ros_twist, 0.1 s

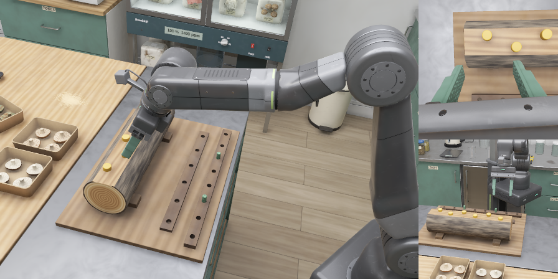R 409 -543 233, 27 -31 -91, -76 -65 0, 66. Camera 773 69 838, -54 -55 -64, -76 65 9

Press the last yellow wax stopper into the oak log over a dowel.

finished: true
